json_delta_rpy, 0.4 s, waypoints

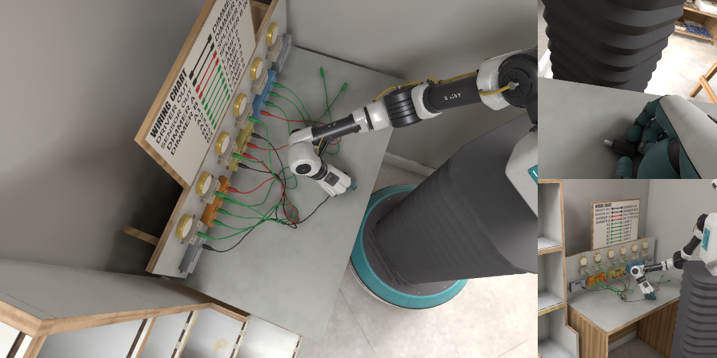R 269 -294 776, -33 -13 -93, -37 93 0, 10, tips 17 30 106, 18 65 108, 6 43 74, -10 40 66, -21 39 60. Base. Camera 581 -51 1985, -8 -28 -96, -89 46 -6

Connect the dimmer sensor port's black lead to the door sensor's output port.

{"arm": {"position": {"x": -0.5, "y": 0.1, "z": -1.0}, "rotation": {"roll": 0.0, "pitch": 0.0, "yaw": 0.1}, "grip": 0.01, "thumb": {"thumb_x": 0.0, "thumb_y": 5.0, "thumb_z": 0.0}, "index": {"index_x": 1.3, "index_y": -8.2, "index_z": 0.1}, "middle": {"middle_x": 0.0, "middle_y": 0.1, "middle_z": 0.2}, "ring": {"ring_x": 0.0, "ring_y": 0.2, "ring_z": -0.1}, "little": {"little_x": 0.2, "little_y": -0.1, "little_z": 0.0}}, "base": {"forward": -0.2, "left": -0.2, "turn_left": 0.0}}
